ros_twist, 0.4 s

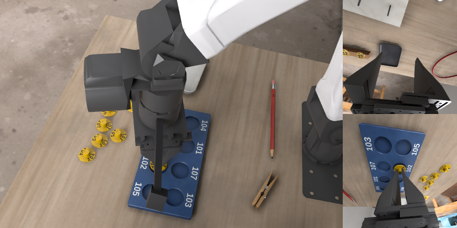R 330 -202 30, 7 -18 -98, 95 31 1, 10. L 399 296 127, 0 -1 -100, 0 100 -1, 75. Camera 278 108 596, 7 -58 -81, -98 -18 4

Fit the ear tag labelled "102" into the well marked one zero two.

right_twist: {linear: {x: 0.003, y: -0.001, z: -0.007}, angular: {x: -0.01, y: 0.01, z: -0.01}}
right_gripper: {position: 0.000}
left_twist: {linear: {x: 0.000, y: 0.000, z: 0.000}, angular: {x: 0.00, y: 0.00, z: 0.00}}
left_gripper: {position: 0.075}
